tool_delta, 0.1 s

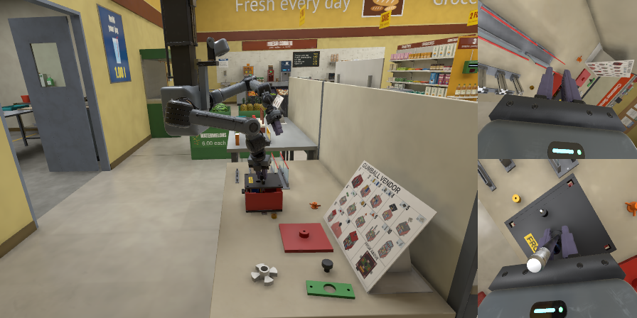R 97 480 1181, 17 89 42, 93 0 -38, 20. L 224 354 1533, 28 82 -50, 40 -57 -72, 20. Base. Camera 631, -1 32 95, 100 3 0

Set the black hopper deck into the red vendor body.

R492500514500500500480 L500500500 B500500500
